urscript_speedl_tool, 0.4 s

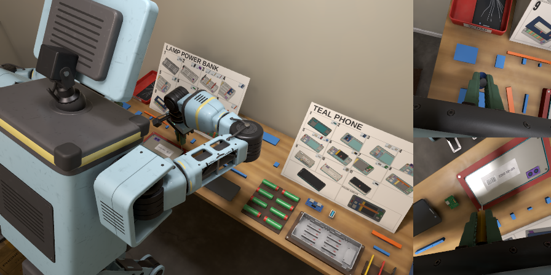R -109 986 872, -1 100 1, -62 -1 79, 13. L -388 989 1085, 25 90 35, 81 0 -58, 10. Base. Camera 1075, -1 75 67, 100 1 0

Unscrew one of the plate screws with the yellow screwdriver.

speedl(in_tool([0.001, -0.003, 0.000, 0.00, 0.01, 2.13]), a=5) # right
rq_move(255) # right
speedl(in_tool([0.000, 0.000, 0.000, 0.00, 0.00, 0.00]), a=5) # left
rq_move(255) # left
set_base([0.000, 0.000, 0.000])
